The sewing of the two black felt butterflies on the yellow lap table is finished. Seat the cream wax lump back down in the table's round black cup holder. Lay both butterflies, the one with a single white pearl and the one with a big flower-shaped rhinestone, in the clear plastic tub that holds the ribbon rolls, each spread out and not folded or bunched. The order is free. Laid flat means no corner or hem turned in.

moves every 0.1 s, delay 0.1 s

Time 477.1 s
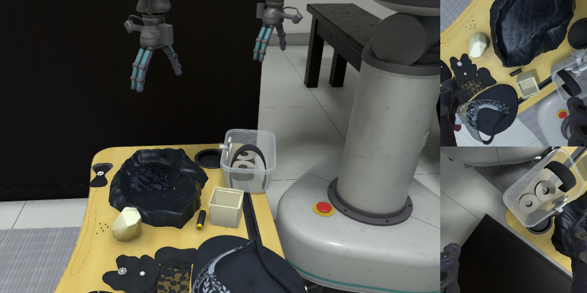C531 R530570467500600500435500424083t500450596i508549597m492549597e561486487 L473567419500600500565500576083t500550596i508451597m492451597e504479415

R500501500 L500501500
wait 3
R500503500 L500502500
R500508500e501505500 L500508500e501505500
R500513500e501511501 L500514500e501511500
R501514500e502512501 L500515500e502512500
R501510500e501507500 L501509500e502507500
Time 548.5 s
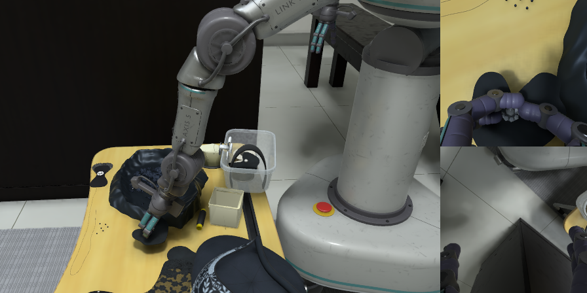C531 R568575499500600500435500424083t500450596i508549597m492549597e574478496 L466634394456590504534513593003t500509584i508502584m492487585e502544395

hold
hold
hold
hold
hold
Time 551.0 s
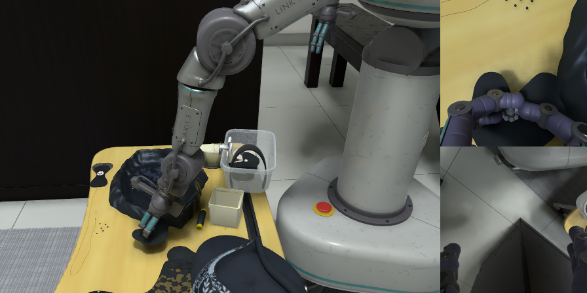C531 R568575499500600500435500424083t500450596i508549597m492549597e574478496 L466634394456590504534513593003t500509584i508502584m492487585e502544395

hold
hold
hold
L502497503
L505491507e490483510
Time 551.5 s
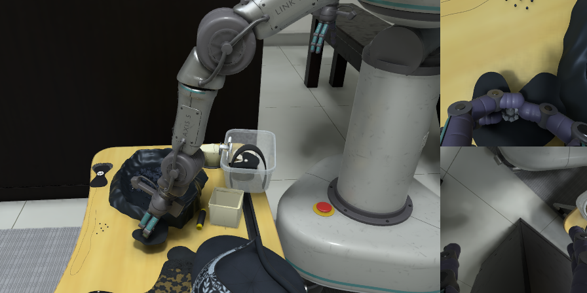C531 R568575499500600500435500424083t500450596i508549597m492549597e574478496 L466634394457590504534513593003t500509584i508502584m492487585e502544395

L510482512500501500500e486473515
L515473516500502500500e485464517
L519466520500503500500e487458520
L522462525500503500500
L525464529500503499500
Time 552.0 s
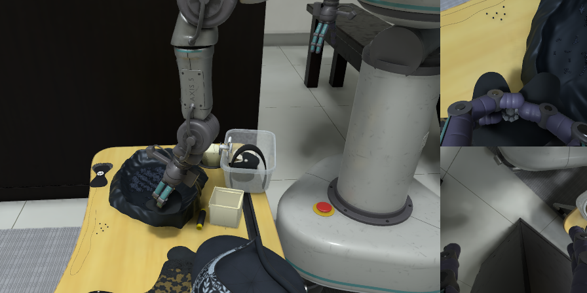C531 R568575499500600500435500424083t500450596i508549597m492549597e575478497 L474620402456590505537512592003t500509584i508502584m492487585e496529403

L528468532500504499500
L529475536500504500500
L530482539499504500500
L531489542499504499500
L532494544500503499500
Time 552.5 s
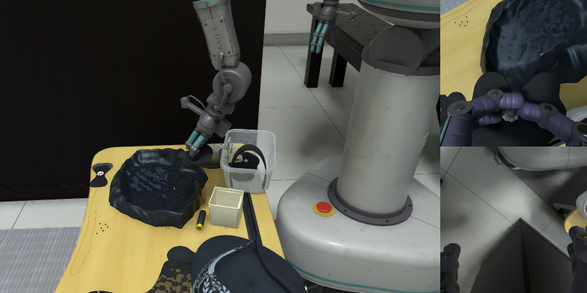C531 R568575499500600500435500424083t500450596i508549597m492549597e575478496 L489605421457590508544513589003t500509584i508502584m492487585e498513420

L531496545500503500500e524494541
L531497544500504500500e528493540
L531497544500504499500e531494536
L530498544500503499500e531493531
L530503543500503500500e523500521
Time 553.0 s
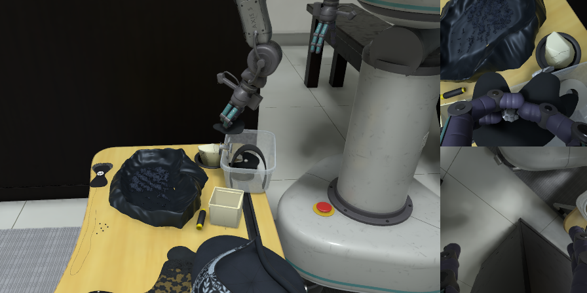C531 R568575499500600500435500424083t500450596i508549597m492549597e575478497 L507603445459590510550513586003t500509584i508502584m492487585e511511441

L528511540501503500500e513512511
L518525527e501528500
L509538514500501500500e501539497
L503545505
L501546501
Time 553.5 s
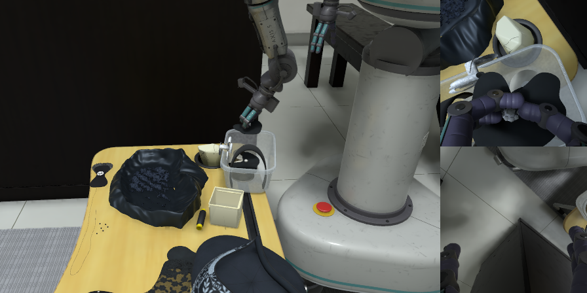C531 R568575499500600500435500424083t500450596i508549597m492549597e574478496 L517615460459590512553513584003t500509584i508502584m492487585e518522446

L500541499
L500534500
L499524500
L500516500
L500508500
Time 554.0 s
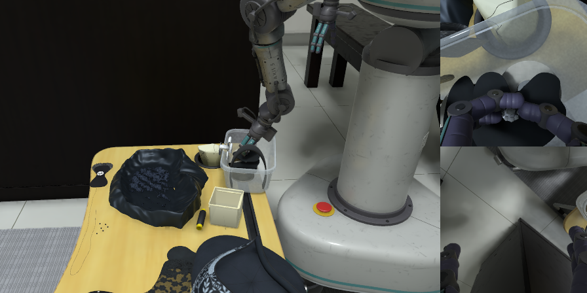C531 R568575499500600500435500424083t500450596i508549597m492549597e574478496 L517632460459590512553513584003t500509584i508502584m492487585e524541442

hold
Lt500500499i500496500m500502499
Lt500505500i500488501m500499499
Lt500507501i500483501m500497500
L500502500t500507501m500496500
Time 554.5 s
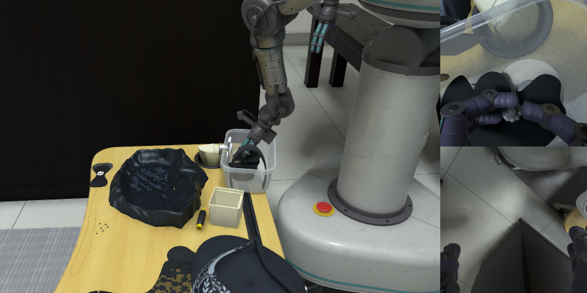C531 R568575499500600500435500424083t500450596i508549597m492549597e574478496 L517633460459590512553513584009t500512584i508495585m492487585e524542442

Lt500504500
hold
hold
hold
hold
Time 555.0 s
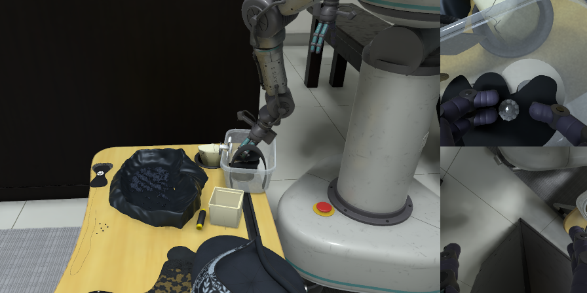C531 R568575499500600500435500424083t500450596i508549597m492549597e574478496 L517633460459590512553513584022t500517584i508484585m492484585e524542442

hold
hold
hold
hold
hold
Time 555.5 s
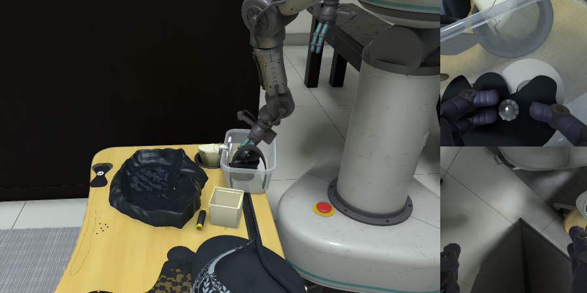C531 R568575499500600500435500424083t500450596i508549597m492549597e574478496 L517633460459590512553513584022t500517584i508484585m492484585e524542442

hold
hold
hold
hold
hold
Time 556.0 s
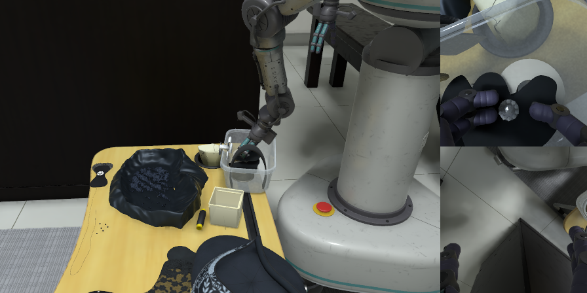C531 R568575499500600500435500424083t500450596i508549597m492549597e574478496 L517633460459590512553513584022t500517584i508484585m492484585e524542442

L500497500
L500490500
L499481500
L499472500
L500463500
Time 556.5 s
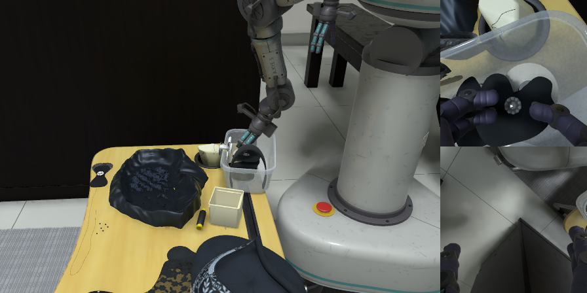C531 R568575499500600500435500424083t500450596i508549597m492549597e574478496 L517627460459590512553513584022t500517584i508484585m492484585e522538443

L500456498t500501500i500498500m500499500
L501454496t500505500i500495500m500495500
L501455494t500508500i500492500m500492500
L500460494t500510501i500490500m500490500
L501468494t500511502i500489502m500489502e500463498
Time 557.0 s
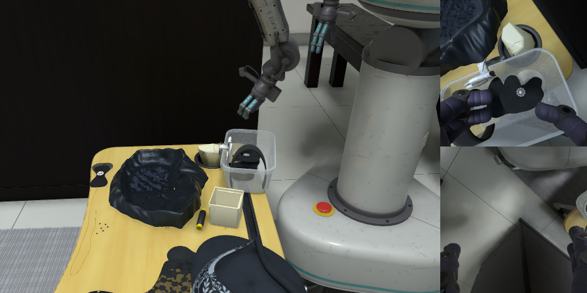C531 R568575499500600500435500424083t500450596i508549597m492549597e574478496 L517603458459590512553513584033t500523584i508479585m492478585e516515445

L501478495t500512505i500488505m500488505
L500487497t500512508i500489507m500488508
L500495499t500509508i500492508m500492508
Li500494506m500494506
hold
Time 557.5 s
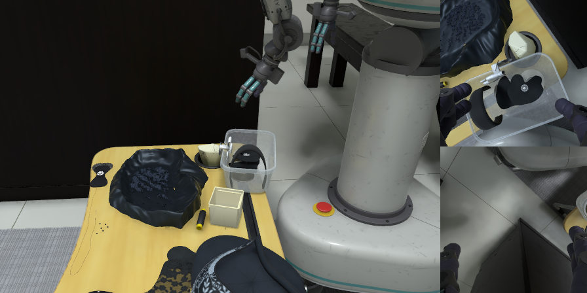C531 R568575499500600500435500424083t500450596i508549597m492549597e574478496 L517593456459590512553513584067t500540593i508462594m492461594e516504444

Lm500499501
Lt500501500
Lt500501500
hold
hold
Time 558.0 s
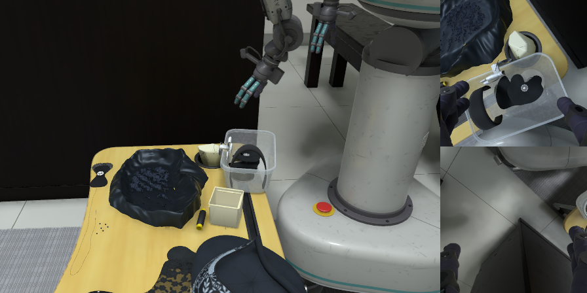C531 R568575499500600500435500424083t500450596i508549597m492549597e574478496 L517594456459590512553513584070t500541595i508460596m492460596e516504444

hold
hold
hold
hold
hold
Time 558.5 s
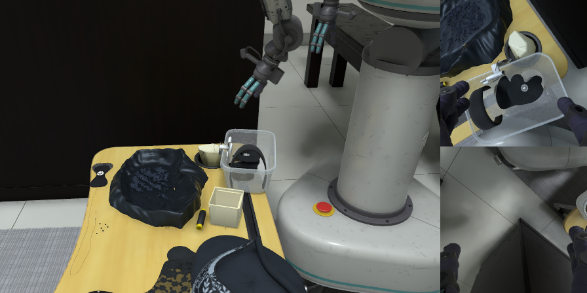C531 R568575499500600500435500424083t500450596i508549597m492549597e574478496 L517594456459590512553513584070t500541595i508460596m492460596e516504444

hold
hold
hold
hold
hold
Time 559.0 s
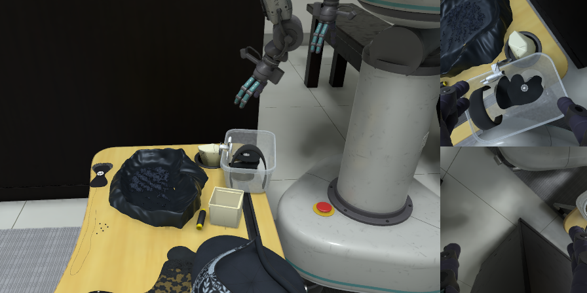C531 R568575499500600500435500424083t500450596i508549597m492549597e574478496 L517594456459590512553513584070t500541595i508460596m492460596e516504444

hold
hold
hold
hold
hold
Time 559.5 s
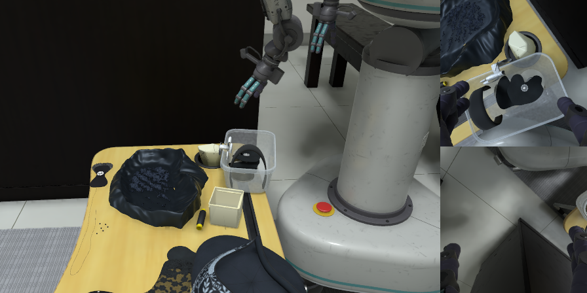C531 R568575499500600500435500424083t500450596i508549597m492549597e574478496 L517594456459590512553513584070t500541595i508460596m492460596e516504444

hold
hold
hold
hold
hold
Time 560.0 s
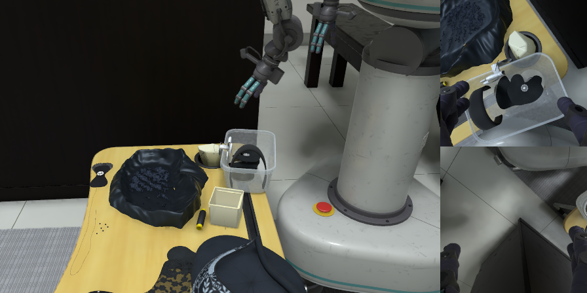C531 R568575499500600500435500424083t500450596i508549597m492549597e574478496 L517594456459590512553513584070t500541595i508460596m492460596e516504444

done
